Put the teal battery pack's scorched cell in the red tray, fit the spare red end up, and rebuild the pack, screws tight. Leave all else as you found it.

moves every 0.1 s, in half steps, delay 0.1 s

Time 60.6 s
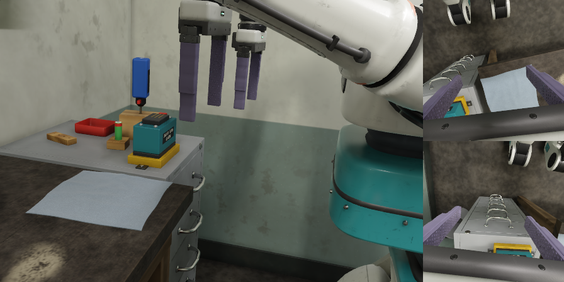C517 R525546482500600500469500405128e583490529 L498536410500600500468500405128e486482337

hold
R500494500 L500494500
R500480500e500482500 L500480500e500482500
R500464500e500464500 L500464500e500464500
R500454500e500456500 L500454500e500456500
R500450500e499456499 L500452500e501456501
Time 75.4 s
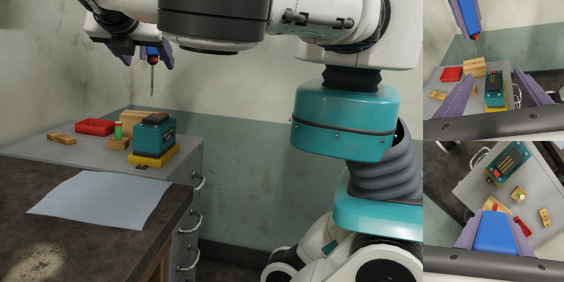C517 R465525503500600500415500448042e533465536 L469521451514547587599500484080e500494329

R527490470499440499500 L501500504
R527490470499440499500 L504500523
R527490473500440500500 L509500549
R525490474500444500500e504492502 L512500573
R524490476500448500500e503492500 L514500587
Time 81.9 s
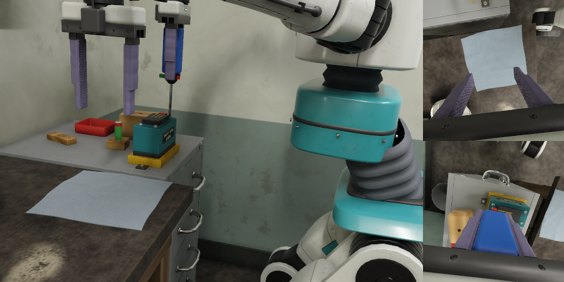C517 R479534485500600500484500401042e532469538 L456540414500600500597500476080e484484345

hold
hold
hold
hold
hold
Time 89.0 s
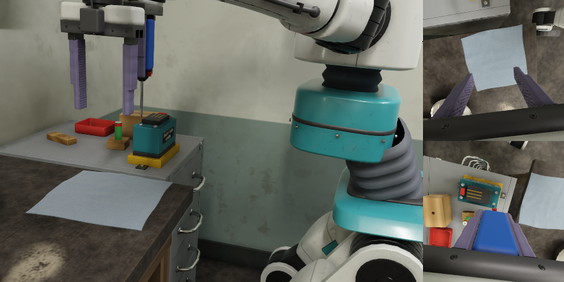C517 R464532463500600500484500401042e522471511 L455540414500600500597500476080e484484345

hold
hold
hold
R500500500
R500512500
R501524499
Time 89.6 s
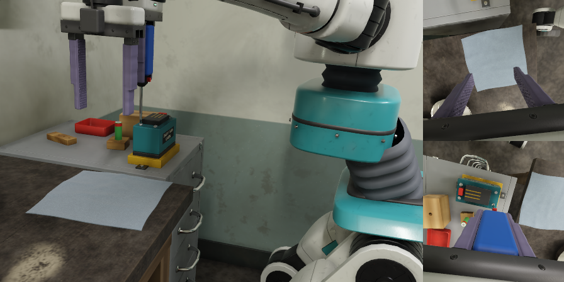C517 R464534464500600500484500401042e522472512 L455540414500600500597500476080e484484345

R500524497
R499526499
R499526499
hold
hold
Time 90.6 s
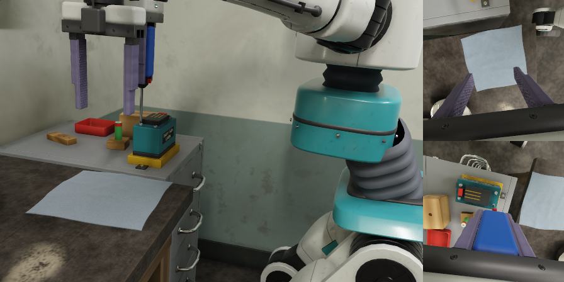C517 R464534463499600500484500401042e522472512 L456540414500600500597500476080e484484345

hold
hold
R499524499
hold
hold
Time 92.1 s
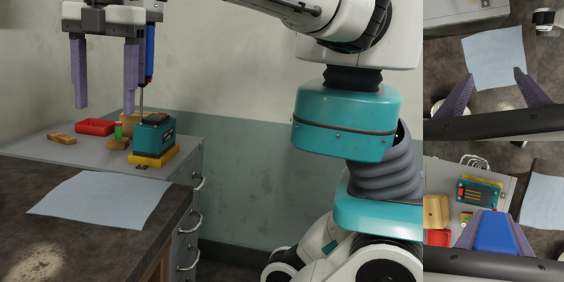C517 R464533463499600500484500401042e522472511 L456540414500600500597500476080e484484345

hold
hold
hold
R499508499
R501494499
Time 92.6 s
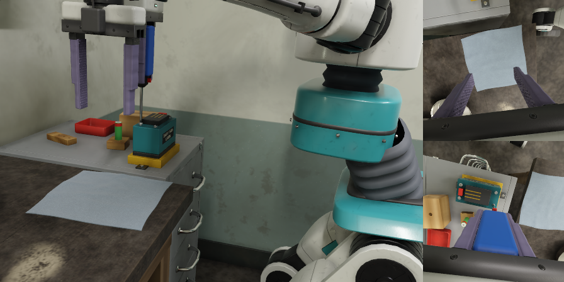C517 R464533463499600500484500401042e522472511 L455540414500600500597500476080e484484345

R509480498
R519470494
R536480492
R547498490
R533512492
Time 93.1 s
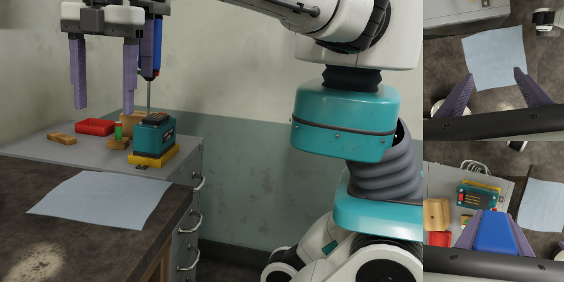C517 R471530462499600500484500401042e523469516 L455540414500600500597500476080e484484345

R513518496
R503514500
hold
R500500500
hold
hold
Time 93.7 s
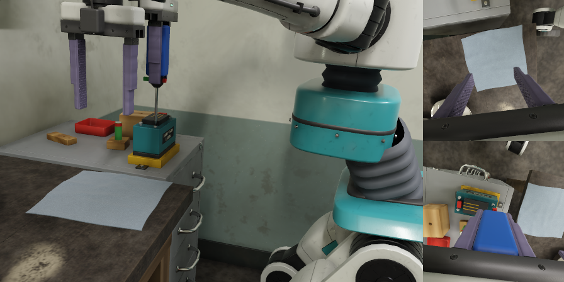C517 R473533461500600500484500401042e523470517 L455540414500600500597500476080e484484345

hold
R500506500
R500520500
R500524500
R500526497
hold
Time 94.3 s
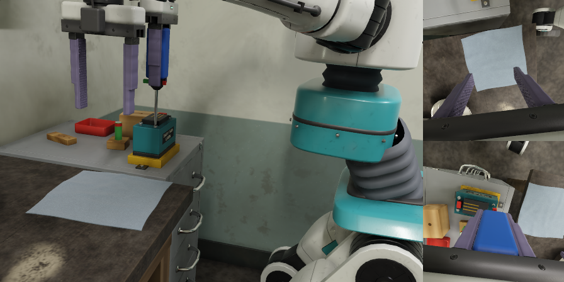C517 R473534461499600500483500401042e523470517 L456539414500600500597500476080e484483345

hold
hold
hold
hold
R499524499
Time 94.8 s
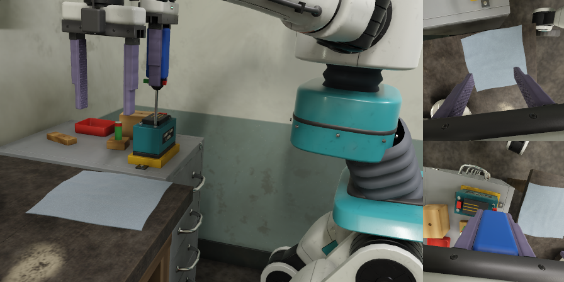C517 R473534461499600500483500401042e523470517 L456540414500600500597500476080e484484345

hold
R499524499
R500522500
hold
hold
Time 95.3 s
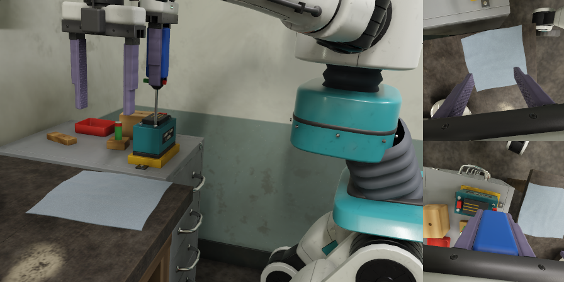C517 R473534461499600500483500401042e523470517 L455540414500600500597500476080e484484345

hold
hold
R499524499
hold
hold
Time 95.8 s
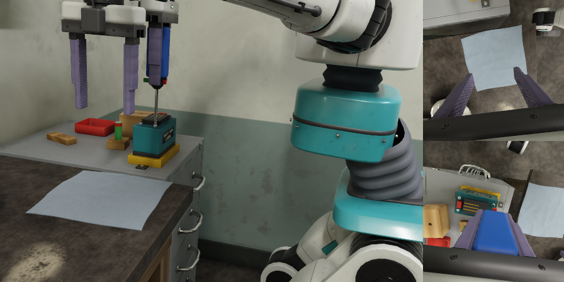C517 R473533461499600500483500401042e523470517 L456540414500600500597500476080e484484345

R500524500
hold
hold
R499524499
hold
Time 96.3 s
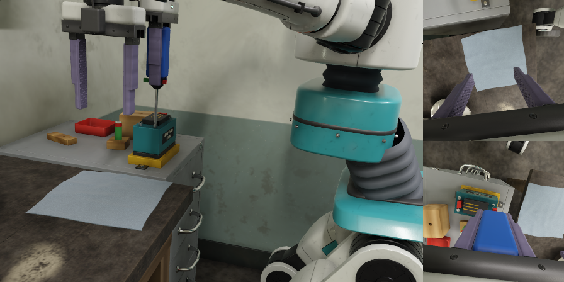C517 R473533461499600500483500401042e523470517 L456540414500600500597500476080e484484345

hold
R500526500
hold
hold
hold
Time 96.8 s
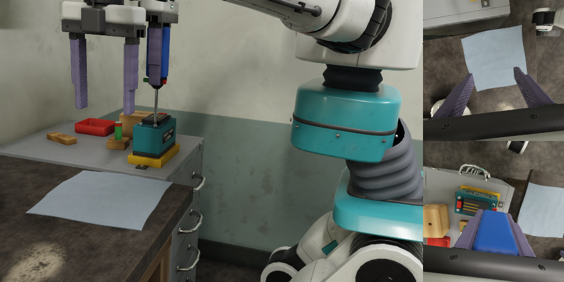C517 R473533461499600500483500401042e523470517 L456540414500600500597500476080e484484345

hold
hold
hold
hold
hold
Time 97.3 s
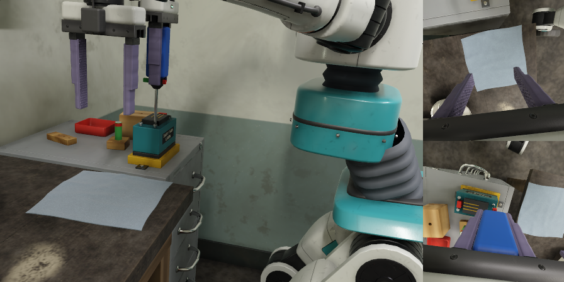C517 R473533461499600500483500401042e523470517 L456540414500600500597500476080e484484345

hold
hold
hold
R500510500 L497502500500500500516
R500494500
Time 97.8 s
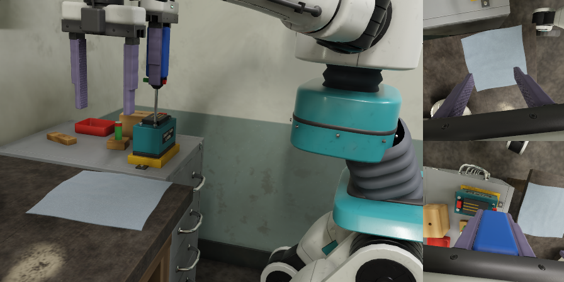C517 R473533461499600500483500401042e523470517 L456540414500600500597500476080e484484345

R501468501
R505446509 L501500504
R516454542 L509504525
R529472577 L513512550
R536486594 L519516575
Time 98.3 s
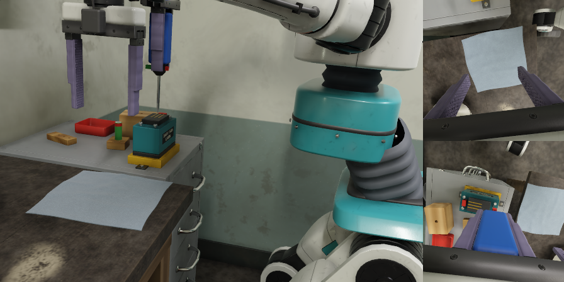C517 R475525467499600500484500401042e527466525 L456541417500600500597500476096e482483349

R539492594 L524518586
R539494594 L523518592e467492570
R539494594 L525520593e469492579
R537494595 L525520593501498499500e473498581
R536494594e556502565 L523522592e477502580
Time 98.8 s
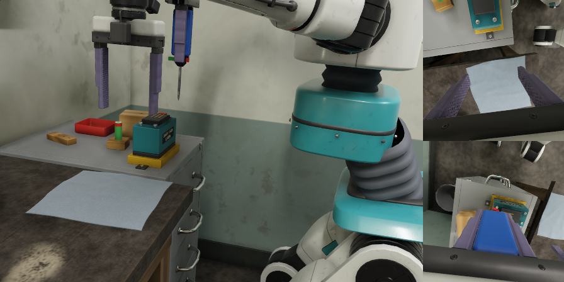C517 R486523493499600499484499401042e540467549 L463545442500600499597500476096e473482370

R538494593e560502561 L522528590
R539494594e562506557 L522534588
R539494594e561512553 L520544585
R538494593e561512547 L519550577
R538494593e566512543 L515556562
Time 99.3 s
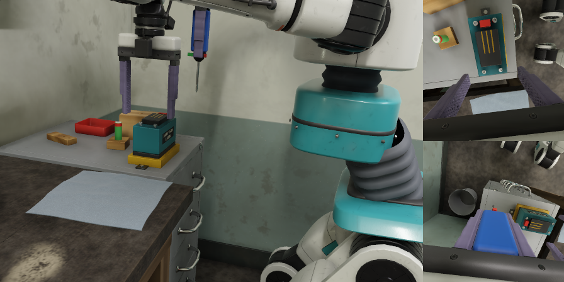C517 R496522520499600499484499401042e558469564 L469555466501600499597499477096e470486393

R538494593e566512537 L510558544
R535494590 L506550524
R531494582 L502538509
R525496564 L497520500
R518496543 L499506499
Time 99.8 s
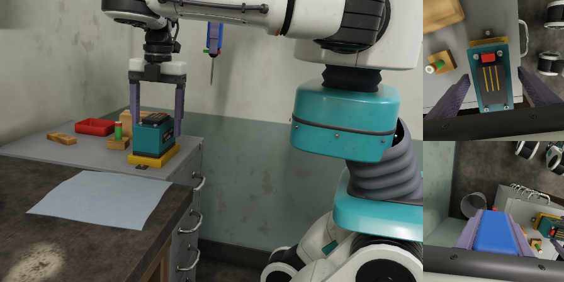C517 R506521544500600499484499401042e574473573 L471568475500600500597500477096e470491400

R509496522
L501500499
hold
hold
L500500500500500500460
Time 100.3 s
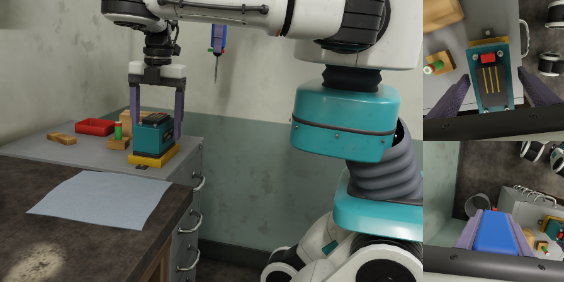C517 R507520548500600500484500401042e575474573 L471568474500600500597500476096e470491400

L500500500500500500460
L500500500500500500460
hold
L500500500500500500460
L500500500500500500460
L500498500500500500490
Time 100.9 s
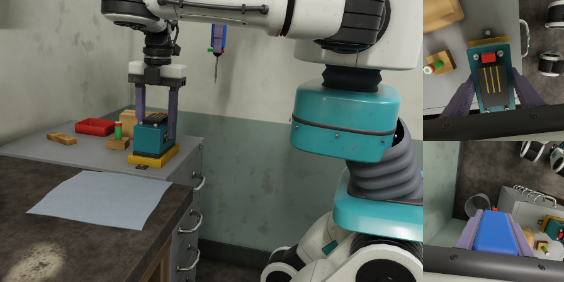C517 R507520548500600500484500401042e575474573 L471568474500600500597500477065e470491400

L499490499500500500490
L497480500500500500490
L499460501
L500444500
L500432500
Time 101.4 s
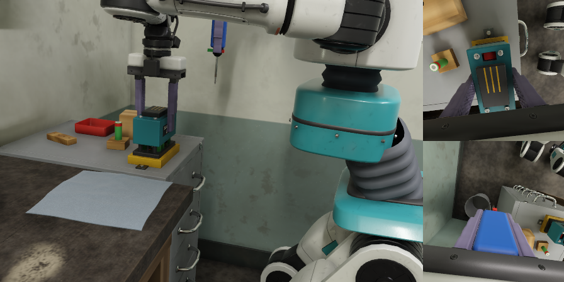C517 R507520548500600500484500401042e575474573 L470560474500600500597500476065e470488399

L500430500
L500442500
L500462500
L501480499
hold
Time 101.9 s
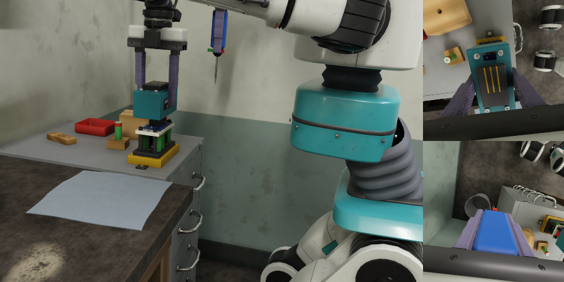C517 R507520548500600500484500401042e575474573 L470547474500600500597500476065e471481399

L500500500
hold
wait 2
L493500471
L483500442
L475498418
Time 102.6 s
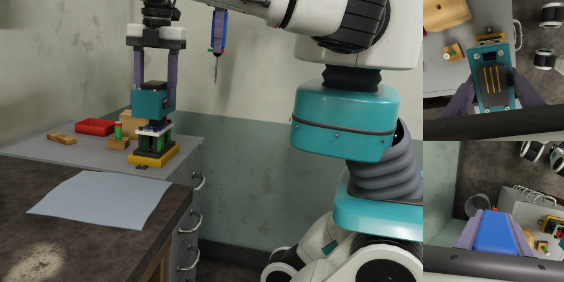C517 R507520548500600500484500401042e575474573 L469547468500600500597500476065e470482393

L474498405
L473500398
L473502398
L471510399
L471522402e527508416
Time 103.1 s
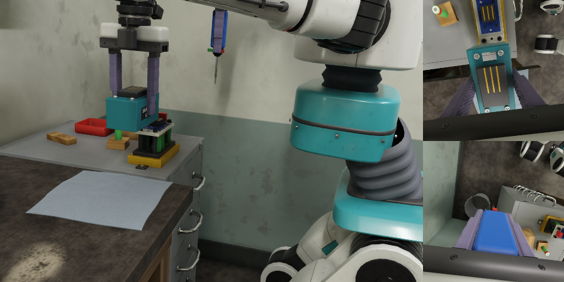C517 R507520548500600500484500401042e575474573 L461548441500600501597500476065e473485367

L474538408
L476548414
L477560418
L479562422
L482560438
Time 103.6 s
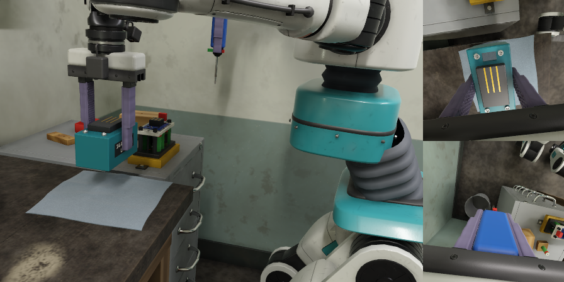C517 R507520548500600500484500401042e575474573 L454562417501600500597499476065e482491348

L488554457
L494546478499502501500
L497534494
L500518500
hold
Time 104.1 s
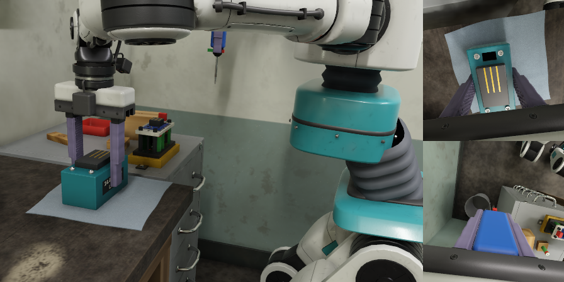C517 R507520548500600500484500401042e575474573 L452573412500600500597500475065e484494345

hold
hold
L500500500
hold
hold
hold
L500502500500500500521
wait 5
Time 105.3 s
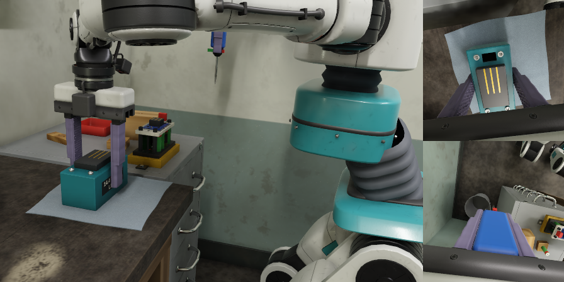C517 R507520548500600500484500401042e575474573 L452573411500600500597500475086e484494344

L500490500
L501468501
L504450513
L512446540
L519452566500500500500
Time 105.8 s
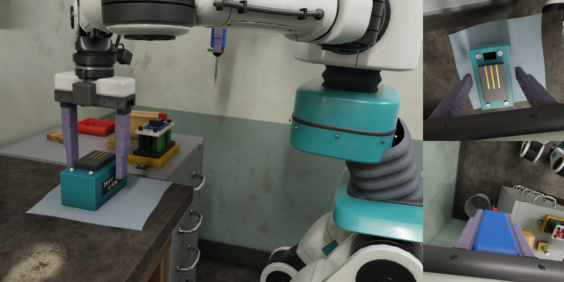C517 R507520548500600500484500401042e575474573 L453566414500600500597500476086e483492346

L524466581
L525474588
L526478589e466482573
L526480589
L525486591
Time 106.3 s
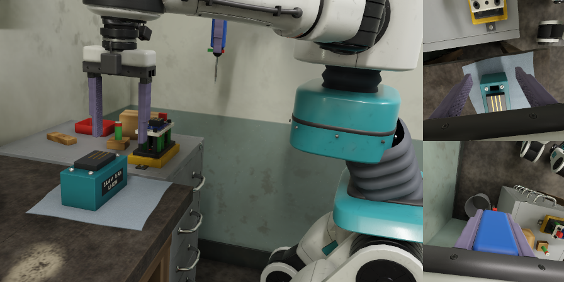C517 R507520548500600500484500401042e575474573 L459557437500600500597500476086e474488365

L526494592
L526502592
L526506592
L526510592
L524516583
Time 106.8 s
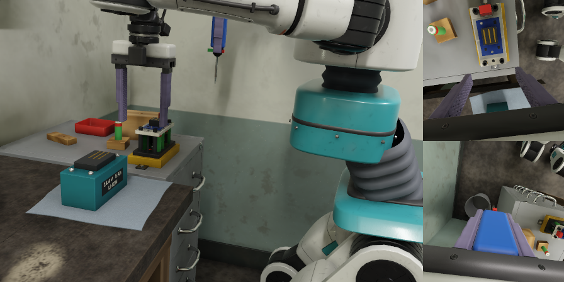C517 R507520548500600500484500401042e575474573 L467557462500600499597500476086e469488390

L516530563
L511538539
L505538517
L501530504
L500516500
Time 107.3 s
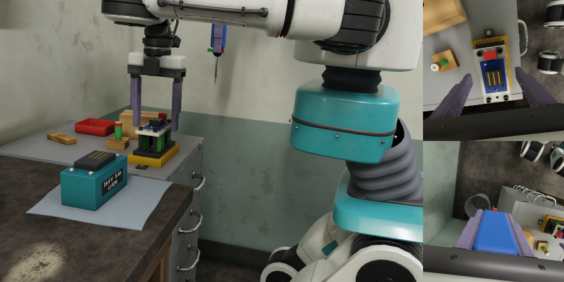C517 R507520548500600500484500401042e575474573 L470565475500600500597500476086e470493400

hold
hold
L500500500500500500467
hold
hold
hold
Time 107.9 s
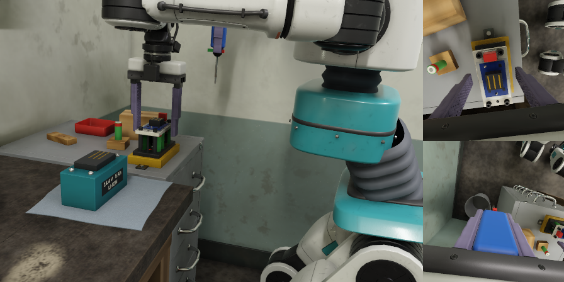C517 R507520548500600500484500401042e575474573 L470566475500600500597500476071e470493400

hold
hold
L499498499
L500492497500500500494
L500482500
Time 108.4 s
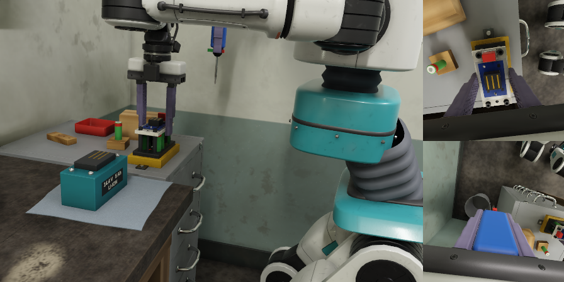C517 R507520548500600500484500401042e575474573 L470566475500600500597500476057e470493400

L500474500
L500470500
L500468500
L500470500
L500482500
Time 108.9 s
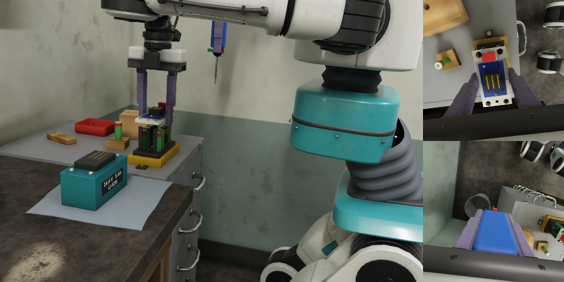C517 R507520548500600500484500401042e575474573 L470558475500600500597500476057e470489399

L501494499
hold
hold
L493500474e499490474
L484502447e497492446
L477502424
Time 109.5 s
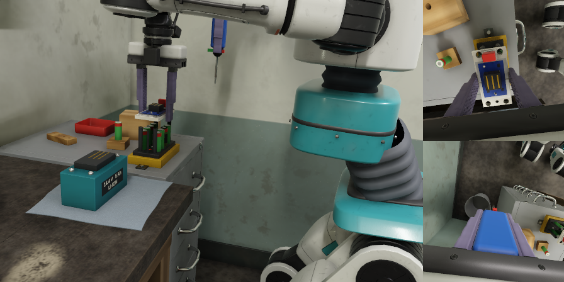C517 R507520548500600500484500401042e575474573 L469557471500600500597500476057e470487394

L475502409
L474502405
L474504405
L473504404
L473502404
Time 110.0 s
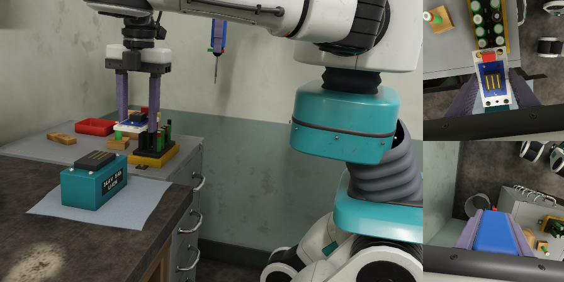C517 R507520548500600500484500401042e575474573 L462558446500600501597500476057e473489368

L474502402
L474502405
L474504408e536500430
L476504417e536500438
L482502435e529500455
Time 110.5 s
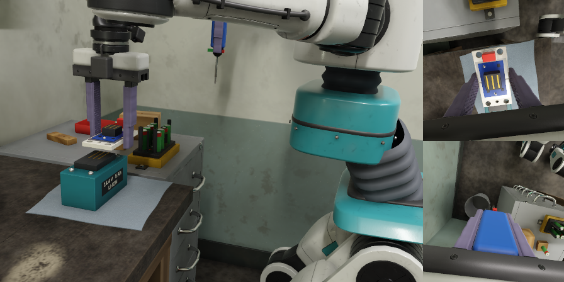C517 R507520548500600500484500401042e575474573 L454559420500600501597500476057e482490348

L488502457
R500498500 L494500478
L499498493
hold
hold
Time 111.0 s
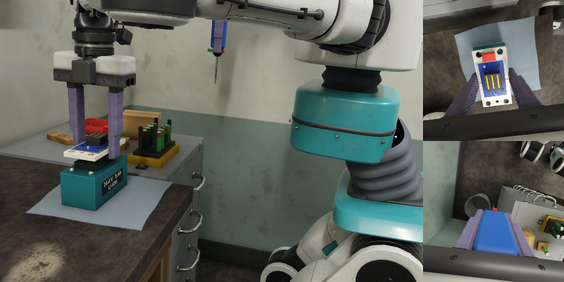C517 R507520548500600500484500401042e575474573 L452559412500600500597500476057e485490344

L499508499500498500500
L497518497500494500500
L497520497
L499514499
L500506500501500501500
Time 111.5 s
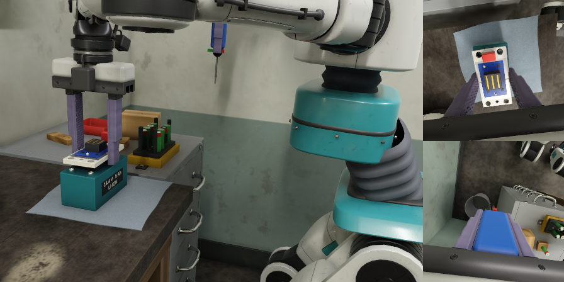C517 R507520548500600500484500401042e575474573 L452563411500600500598500478057e485492344

L501502499
L501502499
hold
L500502500500500500515
hold
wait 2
